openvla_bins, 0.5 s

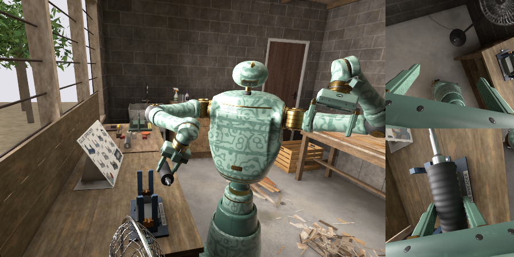R -112 174 884, -47 82 32, 87 36 34, 49. L 450 -2 715, -32 95 -6, -91 -29 29, 110. Base. Camera 616, 4 -96 -27

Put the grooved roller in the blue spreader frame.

135 136 121 130 129 131 91 128 128 128 128 128 128 255 128 128 128
